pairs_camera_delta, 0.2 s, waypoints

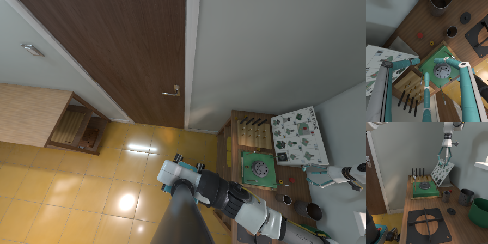R 758 314 793, -1 37 93, -99 14 -6, 45, tips 0 -29 199, 25 14 199, -25 14 199. Base. Camera 1137, -1 -37 -93

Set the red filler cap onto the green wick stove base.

position x=+46 y=+41 z=+38 rotation rx=-0.1 ry=-1.2 rz=-5.5 grip=+3 thumb thumb_x=+0 thumb_y=-1 thumb_z=+0 index index_x=+1 index_y=+1 index_z=+0 middle middle_x=-1 middle_y=+0 middle_z=+0 | base forward=+0 left=+0 turn_left=+0.0
